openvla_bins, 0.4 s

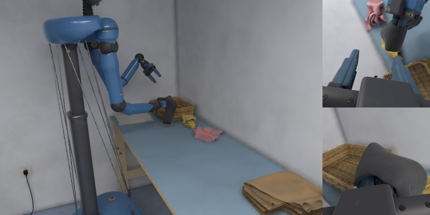R 49 -51 2226, 56 -22 80, 83 8 -56, 8. L -33 -226 2218, 63 75 -20, -54 61 58, 60. Base. Camera 788, -5 -96 -28

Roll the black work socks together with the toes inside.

129 130 129 112 135 107 1 128 128 128 128 128 128 162 128 128 128
